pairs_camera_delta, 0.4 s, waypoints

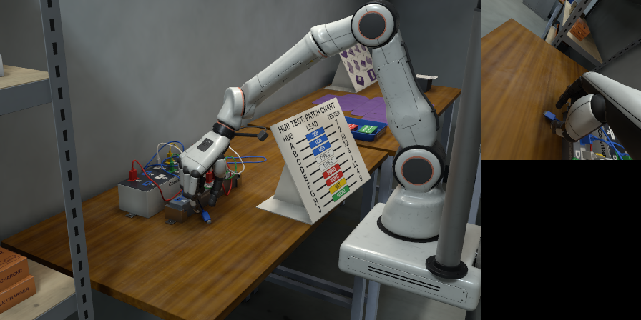R -99 119 1449, -4 91 42, -75 25 -62, 17, tips 21 39 176, 28 93 178, 4 62 106, -14 57 94, -31 55 85. Base. Camera 1560, 1 -93 -36

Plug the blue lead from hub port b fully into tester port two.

position x=+4 y=+21 z=+4 rotation rx=-0.1 ry=+0.0 rz=-0.2 grip=+1 thumb thumb_x=+0 thumb_y=+0 thumb_z=+0 index index_x=+1 index_y=+0 index_z=+0 middle middle_x=-1 middle_y=+0 middle_z=+0 ring ring_x=+0 ring_y=+0 ring_z=+0 little little_x=+1 little_y=+0 little_z=-1 | base forward=+0 left=+0 turn_left=+0.0
